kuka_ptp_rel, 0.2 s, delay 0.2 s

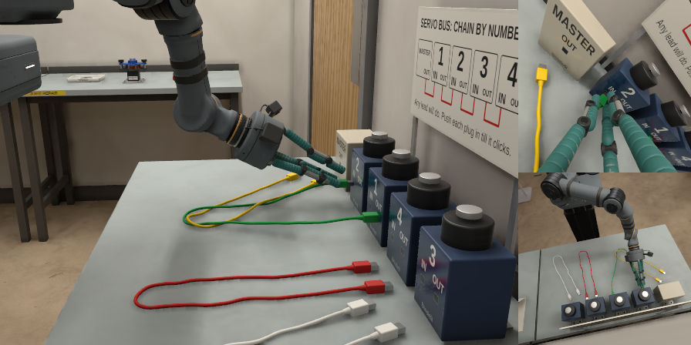R joints 12 -76 91 73 89 -66 91, 645 317 861, 89 2 -46, 46 1 89, 19. Torso joints 875. Base. Camera 446 -684 1195, 5 95 -31, 100 -5 -1

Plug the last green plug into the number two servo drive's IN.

PTP_REL {A1 -0.67, A2 1.98, A3 0.39, A4 -1.48, A5 -0.91, A6 0.95, A7 -1.41}
GRIP(0.1)
